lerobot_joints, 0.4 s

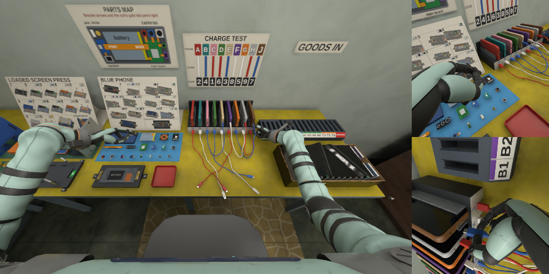R joints 23 23 2 71 86 -64 131, 597 -255 889, 69 72 8, 12 -1 -99, 3, tips 14 29 90, 16 49 92, 6 38 52. L joints 2 53 10 116 107 -82 41, 396 300 1010, -12 -56 -82, -98 20 0, 0, tips 28 -66 79, 24 -92 102, 5 -34 54. Torso joints 318. Base. Head 0 49. Camera 98 0 1441, 62 0 -79, 0 -100 0
{"right_j1.pos": 23.4, "right_j2.pos": 23.1, "right_j3.pos": 2.2, "right_j4.pos": 70.5, "right_j5.pos": 86.0, "right_j6.pos": -63.6, "right_j7.pos": 131.0, "right_grip.pos": 3, "right_thumb_x.pos": 13.8, "right_thumb_y.pos": 28.6, "right_thumb_z.pos": 90.3, "right_index_x.pos": 15.9, "right_index_y.pos": 49.1, "right_index_z.pos": 92.2, "right_middle_x.pos": 5.6, "right_middle_y.pos": 38.4, "right_middle_z.pos": 52.0, "left_j1.pos": 1.9, "left_j2.pos": 52.7, "left_j3.pos": 9.7, "left_j4.pos": 116.2, "left_j5.pos": 106.6, "left_j6.pos": -81.9, "left_j7.pos": 41.3, "left_grip.pos": 0, "left_thumb_x.pos": 27.8, "left_thumb_y.pos": -65.6, "left_thumb_z.pos": 79.0, "left_index_x.pos": 24.1, "left_index_y.pos": -92.4, "left_index_z.pos": 102.0, "left_middle_x.pos": 4.7, "left_middle_y.pos": -33.7, "left_middle_z.pos": 53.8, "t1.pos": 318.4, "forward.pos": 0.0, "left.pos": 0.0, "turn_left.pos": 0.0, "pan.pos": -0.2, "tilt.pos": 48.7}

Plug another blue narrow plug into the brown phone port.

{"right_j1.pos": 23.3, "right_j2.pos": 22.2, "right_j3.pos": 1.7, "right_j4.pos": 71.9, "right_j5.pos": 80.7, "right_j6.pos": -60.9, "right_j7.pos": 138.9, "right_grip.pos": 0, "right_thumb_x.pos": 15.1, "right_thumb_y.pos": 37.0, "right_thumb_z.pos": 86.4, "right_index_x.pos": 17.1, "right_index_y.pos": 40.4, "right_index_z.pos": 87.2, "right_middle_x.pos": 5.6, "right_middle_y.pos": 38.4, "right_middle_z.pos": 51.9, "left_j1.pos": 1.9, "left_j2.pos": 52.7, "left_j3.pos": 9.7, "left_j4.pos": 116.2, "left_j5.pos": 106.6, "left_j6.pos": -81.9, "left_j7.pos": 41.3, "left_grip.pos": 0, "left_thumb_x.pos": 27.8, "left_thumb_y.pos": -65.6, "left_thumb_z.pos": 79.0, "left_index_x.pos": 24.1, "left_index_y.pos": -92.0, "left_index_z.pos": 102.4, "left_middle_x.pos": 4.7, "left_middle_y.pos": -34.2, "left_middle_z.pos": 53.5, "t1.pos": 318.4, "forward.pos": -0.1, "left.pos": -0.2, "turn_left.pos": 0.0, "pan.pos": -0.1, "tilt.pos": 48.7}
